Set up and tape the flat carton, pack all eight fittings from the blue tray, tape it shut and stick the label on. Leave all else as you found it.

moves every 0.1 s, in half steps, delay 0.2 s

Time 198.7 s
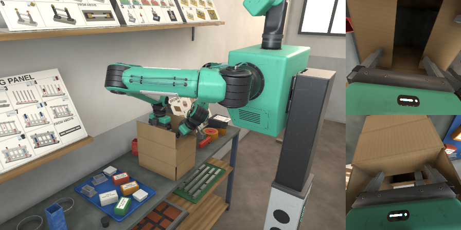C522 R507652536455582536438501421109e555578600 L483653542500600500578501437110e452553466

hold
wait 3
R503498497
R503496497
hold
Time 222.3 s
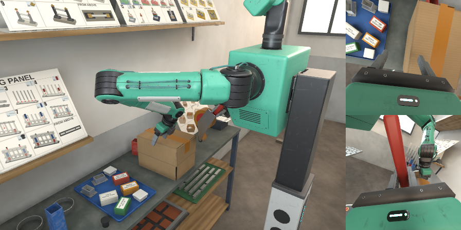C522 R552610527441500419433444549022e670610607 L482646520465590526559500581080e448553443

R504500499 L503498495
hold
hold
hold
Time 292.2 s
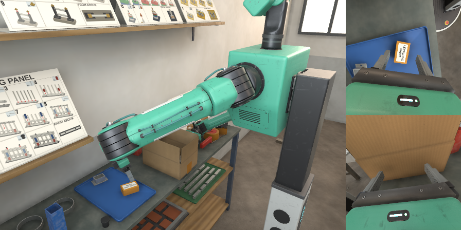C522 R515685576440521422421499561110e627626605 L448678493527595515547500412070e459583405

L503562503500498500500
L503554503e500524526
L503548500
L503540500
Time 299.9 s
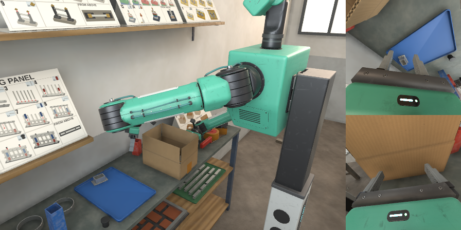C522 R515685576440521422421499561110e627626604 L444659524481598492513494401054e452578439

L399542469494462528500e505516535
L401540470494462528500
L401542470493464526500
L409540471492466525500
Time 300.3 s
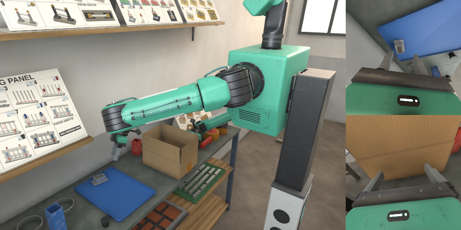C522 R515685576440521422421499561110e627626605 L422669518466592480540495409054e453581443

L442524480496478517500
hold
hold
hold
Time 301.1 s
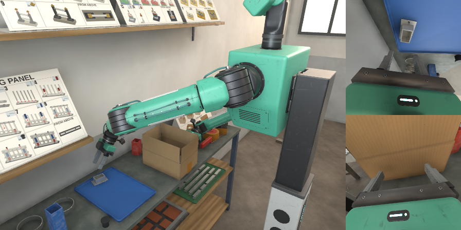C522 R515685576440521422421499561110e627626605 L404677512458585468561500421054e455587451

hold
hold
L503526497500498500500
L503552497500496500500
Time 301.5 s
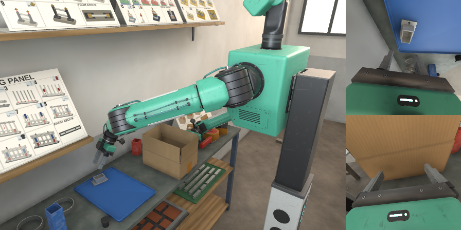C522 R515685576440521422421499561110e627626605 L404677513458585468561500421054e455587452

L505562496500496500500
L502552496501496502500
L503548497
L502540499
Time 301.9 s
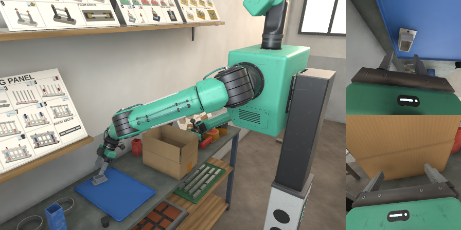C522 R515685576440521422421499561110e627626605 L404689512459585466563500423054e459594456

L503524500
hold
hold
L502496499500500500474
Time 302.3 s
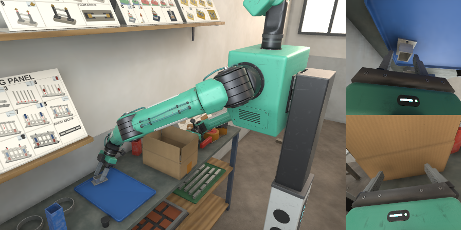C522 R515685576440521422421499561110e627626605 L404695512459585466564500423054e461597459

hold
hold
hold
L502492499
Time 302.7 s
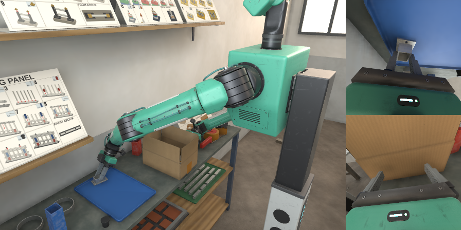C522 R515685576440521422421499561110e627626605 L404695512459585466564500423031e461598459

L502464499500500500494e488478495
L502432499e478460482
L502414499e474454475
L503418497e479460478
L500448497
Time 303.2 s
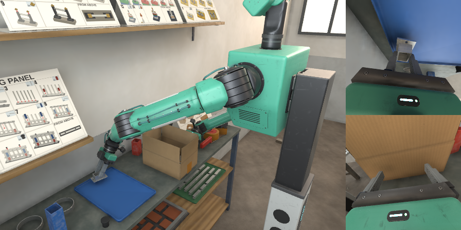C522 R515685576440521422421499561110e627626605 L404688512459585466563500423031e458593456

hold
hold
L503498500
L510494500500496500505
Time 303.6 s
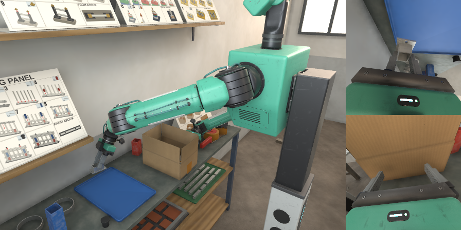C522 R515685576440521422421499561110e627626604 L404677512459585466564500423031e455587452

L543476506500480500500
L580456515500460500500
L602446523500450500500
L604444523500446500500
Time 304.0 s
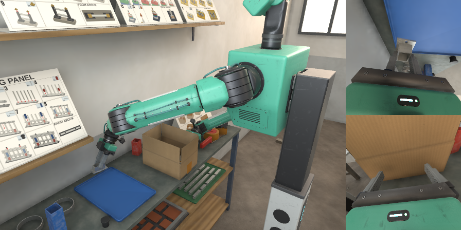C522 R515685576440521422421499561110e627626604 L408676512461585464568500427031e455587452

L606444522500446500500e503500529
L606446522500446500500e504500527
L604446523500446500500e503492529
L604444523500446500500e497472534
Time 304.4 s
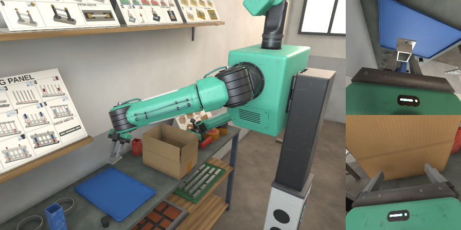C522 R515685576440521422421499561110e627626604 L428665517476585453590500456031e455586456

L606444525500448500500e492456535
L606446525499448498500e492448538
L607450526499446498500e494444536
L608456528502446499500e495446532
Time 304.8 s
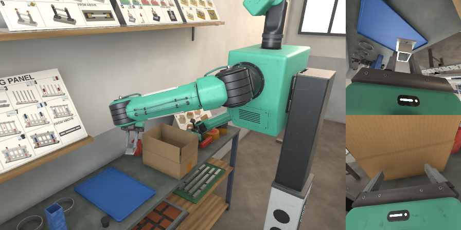C522 R515685576440521422421499561110e627626604 L450654522495585447600501492031e455581460

L611470528502446499500e500472526
L614484528502446499500e505504519
L615496530500446500500e509522514
L616502531500446500500e511530514
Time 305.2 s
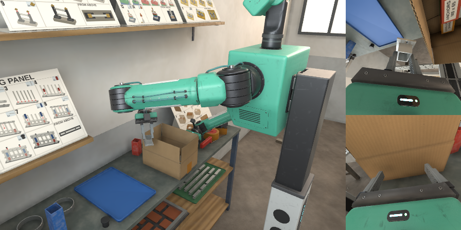C522 R515685576440521422421499561110e627626605 L472645527515585449596501529031e454571466

L618506533500446497500e513532515
L613510531502448499500
L593528525502458499500
L566550518502468499500
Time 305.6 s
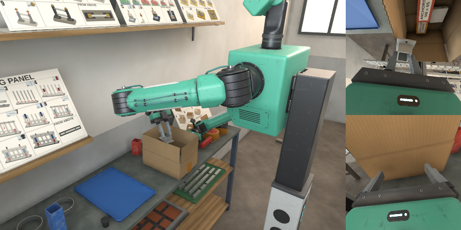C522 R515685576440521422421499561110e627626604 L496646534533585458578501563031e455576469

L538578508502482499500
L517596502
L508600494e523548512
L508590491e520540509
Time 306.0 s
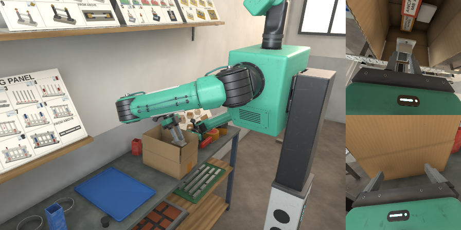C522 R515685576440521422421499561110e627626604 L510656538542585467561500579031e459585470

L512574490e519536508
L512560490e518532506
L506556492
L502552496500500500510
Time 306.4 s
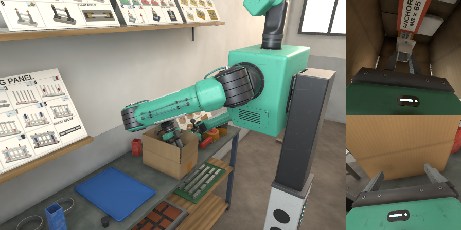C522 R515685576440521422421499561110e627626605 L512675537543585468561500580031e463594471

L500534497500500500509
hold
hold
hold
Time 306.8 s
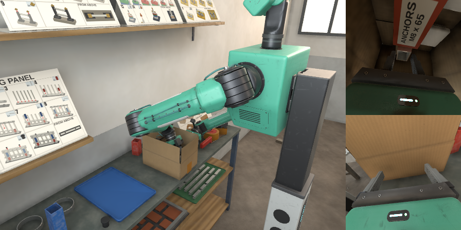C522 R515685576440521422421499561110e627626604 L513685536543584468561500579041e466600472

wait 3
L500498497
L501498494
hold
L500498497
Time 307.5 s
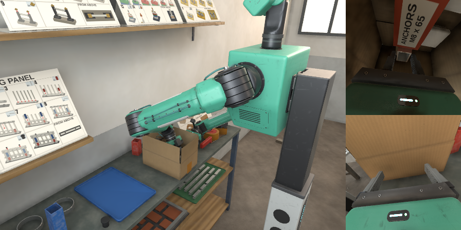C522 R515685576440521422421499561110e627626604 L513685536543585468561500579040e466600472

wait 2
R516458500504492499500 L502460499
R531416503512484498500 L502422499
R548398492523468497500 L502404499e474452493
R559406475532454495500 L503406497e476452496
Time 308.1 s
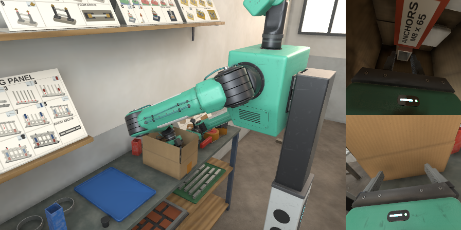C522 R516682576442522421419499559110e628624606 L513683536543584468561500580040e465599472

R563408469539448494500 L497408500e478454495
R563410469539446494500 L494410502503504500506e482458497
R566408469539446494500 L487416506508516501500e484458500
R567408471539446494500 L476424512516526500509e487458506
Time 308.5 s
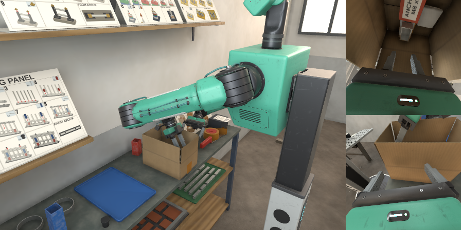C522 R528662573466541415406492533110e633607620 L513663536542585468561500579040e460589470

R567410474541446493500 L465434521523538499500e489458509
R562410475541446493500 L458440527527548501510
R557416474539448494500 L452444529530552501500
R548428471540450498500e444444517 L450450531530554501510
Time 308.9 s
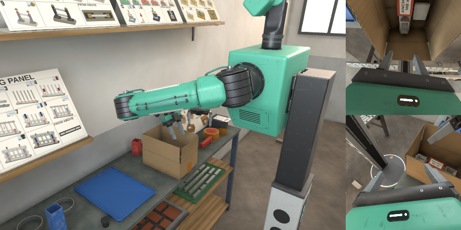C522 R541644567500565424400492494110e630591629 L508647539536588470574492567055e456579469

R532454463543454506500 L450460531528554503500
R514482455545460514500 L452472529527554504509
R493518444547468526500 L450492528525556505500
R475546438549472535500 L450506528524556507510
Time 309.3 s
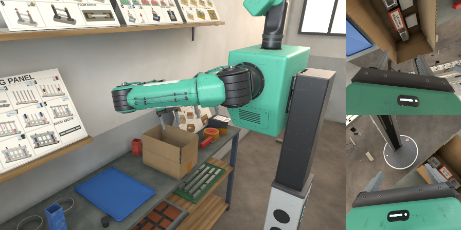C522 R551630561523587456410501455110e616578632 L496636547524595479595482526084e455571470

R463562432549474540500 L452522529520558509500e503496510
R457568429548476543500 L453534531519558510509e505500512
R453568427548476546500 L453542531519558510500e506506513
R453566427548476549500 L454546530519558510506
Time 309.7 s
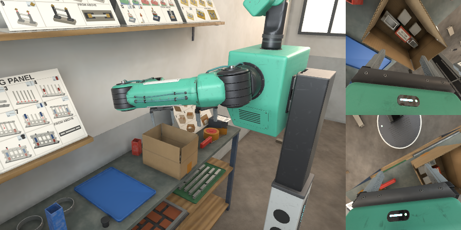C522 R547638550508599488420499440110e600581628 L487638553514598486598485489094e455571471

R453562427548476549500 L459546526517552512500
R454560432547478544500 L468548518513540510500
R450544455536482535500e423530419 L480552511508524506500
R450526484523488525500e453504456 L494554505504510502500
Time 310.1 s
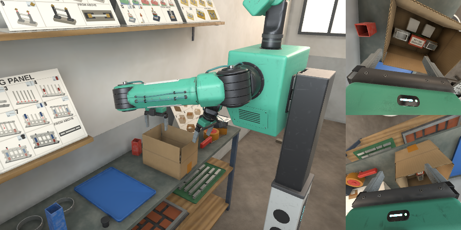C522 R537652535474594521432497427110e576592612 L477648560503600496586496449109e456573472

R467512501511494514500 L500534503
L504512502
hold
hold
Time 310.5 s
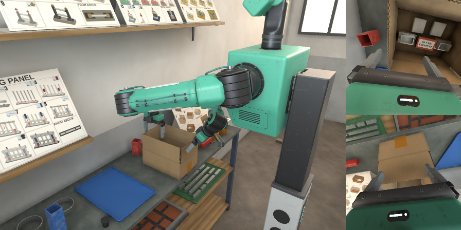C522 R527659529455582535439500420110e564596600 L474658561501600500580499440109e457578473

hold
hold
R478504518 L521498485
R455508537 L541500471
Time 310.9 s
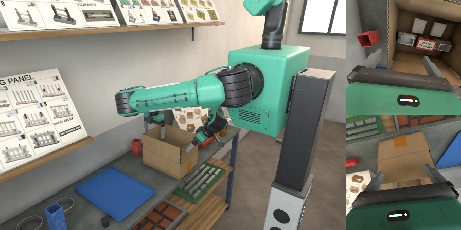C522 R527659530454582535440500420110e564596600 L475658561500600500580500440109e457578473

R447518543e509478521 L549506465
R454530538e507486515 L545512466
R459544531e508500506 L543522467
R468552527e508512501 L542530466
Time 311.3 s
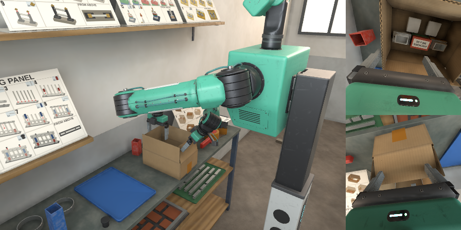C522 R520661535454582534440500420110e565593603 L481658557500600500580500440110e456578470

R484550516e506518495 L539544468
R498542507e504518492 L536556471
R506526501 L528566477497500500500
R506510498 L519566482e514532507
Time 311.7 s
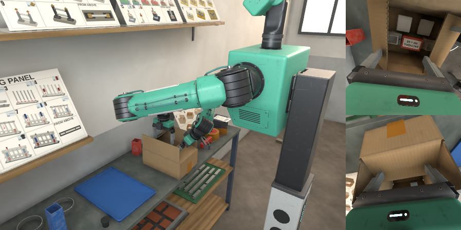C522 R512670540454582534440499420110e567594603 L489664551500600501580501440109e457582467

L511546488
hold
hold
hold
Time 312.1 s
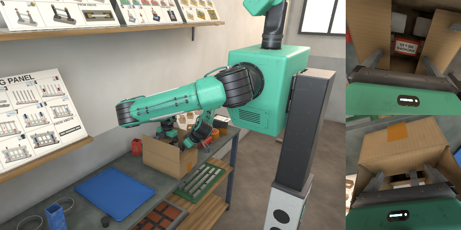C522 R513674540454582535440500420110e567596602 L492676548499600501580501440109e459587467

hold
R521454488
R541412474e493472511
R550392469e488464510
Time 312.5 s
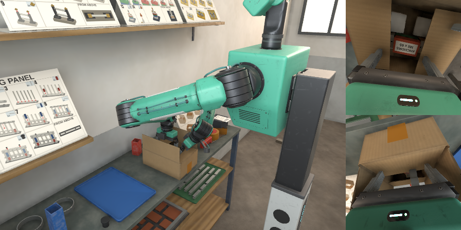C522 R513673540455582535440500420110e567596602 L492676548499600500580501440109e459587467

R547400472499502498500e488468507
R538418487490510498500e506480516
R528442503479520497500e530492530
R517470524466530497500e561502549
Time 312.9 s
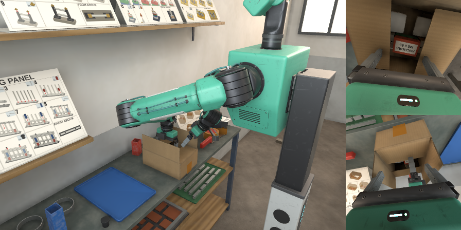C522 R522652534455583534439499421110e565590604 L492676548499600500580501440109e459587467

R509492536457538494500
R506504542452540492500
R503504542451542494500
R501504543451542494500
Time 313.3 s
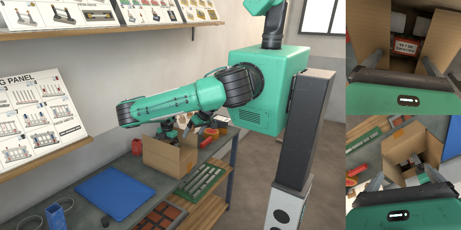C522 R526647540465591520422483439110e576590613 L492676548499600500580501440109e459588467

R501502543451542494500e597506539
R500502541451540494500e592502533
R499500540451542494500e588504526
R497500541451542494500
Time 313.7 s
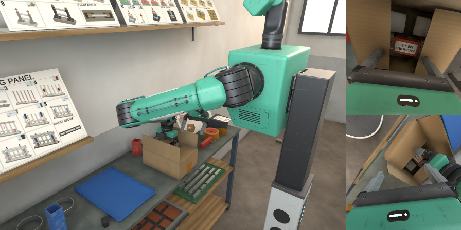C522 R526648549472596496408472474110e597593622 L492676548499600500580501440109e459588467

R499500542451542494500
R499500542452540495500
R496498542452540495500
R496496542452542492500
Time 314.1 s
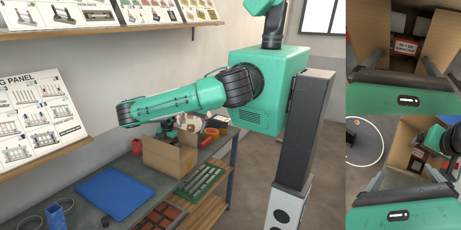C522 R525648559470590468405475518110e619595627 L492676548499600500580501440109e459588467

R496498542452542492500
R492502540455538496500
R488512536461534496500
R481532524475522498500e507520489 L503504497
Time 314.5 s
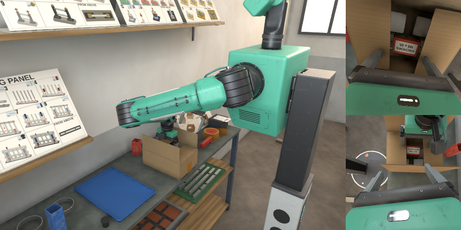C522 R524648567463579450413489548110e629596627 L492676548499600500580501440109e459588467

R474552506489510499500e480526485
R465550480497504500500
R459540456
R457538445
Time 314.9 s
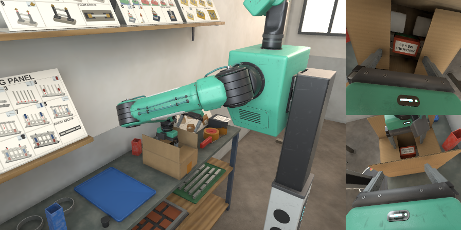C522 R519656571457571444420500560110e632600624 L492676548499600500580501440109e459587467

R461544446
R468556451500500500500
R475566461 L503500497500502497480
R485558476 L503480497500500497500
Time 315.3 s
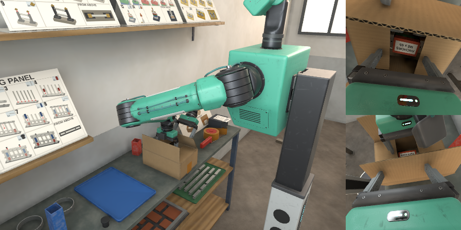C522 R511664561457570443420500560110e623607620 L492676548499600500580500440109e459587468

R497540490 L502456499500496500475
R502520496 L500434497500476500500
L501428492500456500492
L501430489500440500500
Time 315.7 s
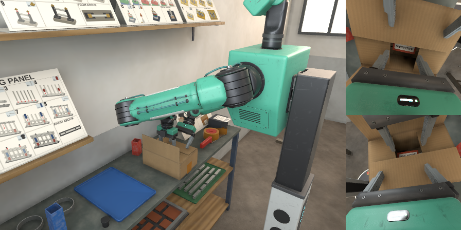C522 R508673557457570443420500560110e618613615 L493670548500600500581500442074e458586467

L501436486500430500494e489480483
Re494496502 L502444483501426502500
L503454482504426502500
L502468475507426502500
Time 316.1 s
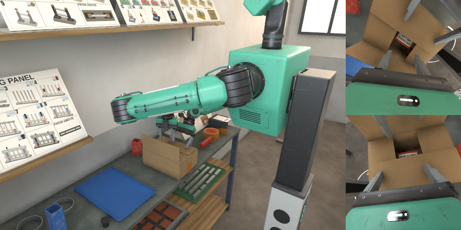C522 R508673557457570443420500561110e618614615 L493656545500600500599500483060e455581463

L500482469511428504496
L498490463512428505500
L498492463514428507500e497510458
L500496462512428508500
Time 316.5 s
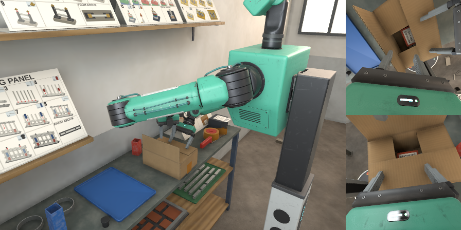C522 R508673557457570443420500561110e617613615 L493650540496600505593502535056e454581455

L499502467511434507500
L502524477508454504500
L506544495505476503497
L522542523506492508497
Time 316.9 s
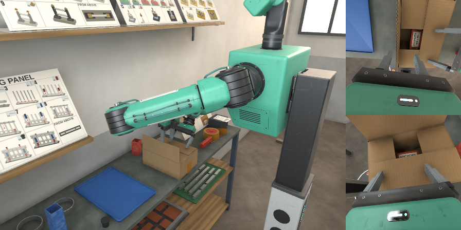C522 R508673557457570443421500561110e618613616 L492651532487599510564500577056e454586446

L538530549509498511500
L545530558513500515500e523532569
L546542556515500519500
L540558545515502519500
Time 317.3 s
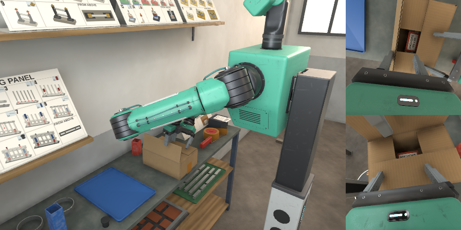C522 R508673557457570443420500561110e617613616 L497658538481597514560500580054e457592452

L529568533514502517500
L517564517511500514500
L509554505509500508500e518528506
L506532501
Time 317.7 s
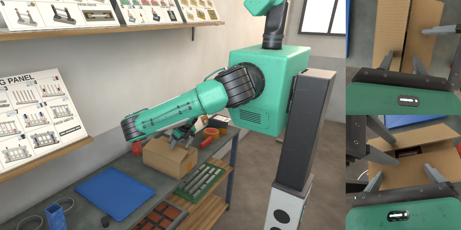C522 R508673557457570443421500561110e617613616 L504669547467592524561501580054e463600463

hold
hold
hold
R526484528503500497500
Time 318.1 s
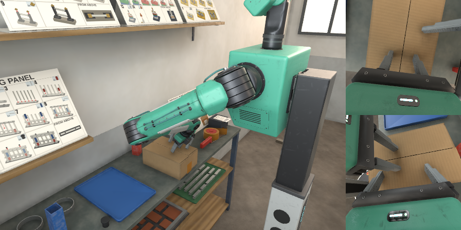C522 R508673557457570443420500561110e617613616 L504674548465590527560500580053e465604464

R550466557507500496490
R567474575517498489500
R577502574526498481490
R581522576531500477500e534452529
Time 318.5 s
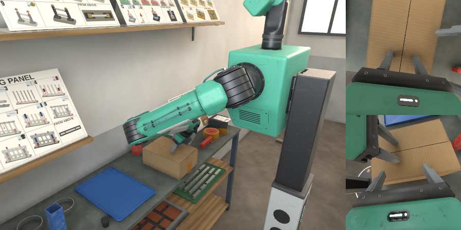C522 R514669565458573446421500561100e623610619 L504674548465590527560500580053e465604463

R586530577534500475490
R586532580535498474500
R586532577534498472490
R586532577534498472500
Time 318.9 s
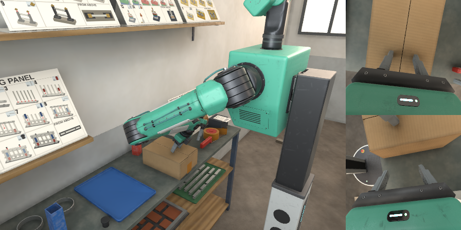C522 R531674581472589464420499560080e631600625 L504674548465590527560500580053e465604463

R586530577535500474490e522474511
R586530580535500474500e519478508
R579526575532500476500e517484504
R552516545520500483500
